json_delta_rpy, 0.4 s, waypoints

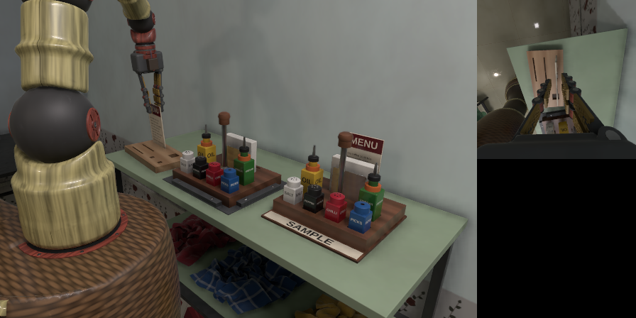R 590 357 164, 6 -2 -100, 94 -33 6, 23. Base. Camera -282 -547 460, 78 50 -37, 54 -84 1

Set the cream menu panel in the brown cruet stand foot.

{"arm": {"position": {"x": 0.8, "y": 0.4, "z": -7.6}, "rotation": {"roll": 0.0, "pitch": -0.1, "yaw": 0.0}, "grip": 0.00}}
